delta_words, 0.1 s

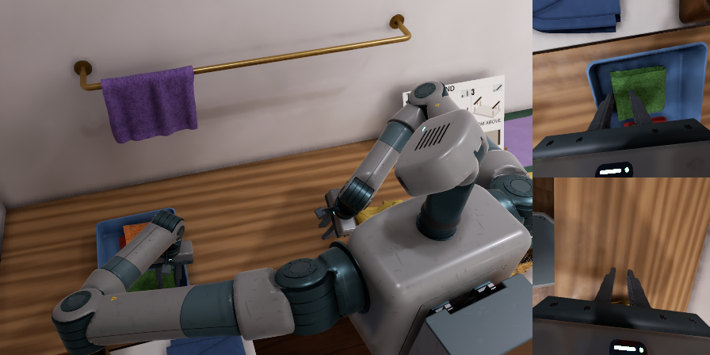R 174 1196 897, -21 94 27, -22 -31 92, 26. L -283 1239 742, -13 99 -3, -96 -13 -23, 36. Base. Camera 2099, 0 73 68, 100 0 0

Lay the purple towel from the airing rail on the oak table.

R right 0 L left 1 up 37 away 2 cw 2 tipright 1 B500500500
